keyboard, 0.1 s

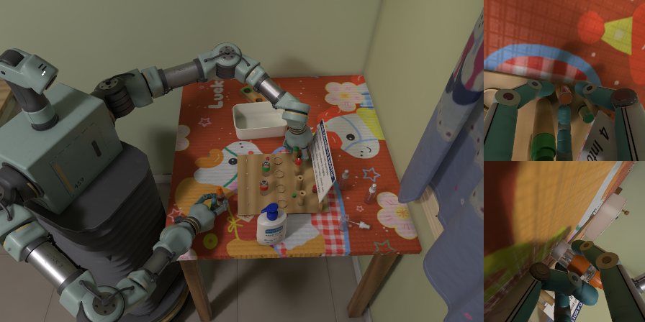R -110 1081 715, 46 40 79, 20 -92 35, 29, tips 0 28 102, 19 8 152, -18 6 151. L 181 1073 924, 16 97 16, 68 -22 70, 32, tips 0 24 147, 20 -12 146, -21 -12 146. Base. Camera 1102, -2 77 64, 100 3 0

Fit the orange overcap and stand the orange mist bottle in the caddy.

R> x15 L> x7 thumb 0 -3 0 index -2 1 0 middle 2 1 0
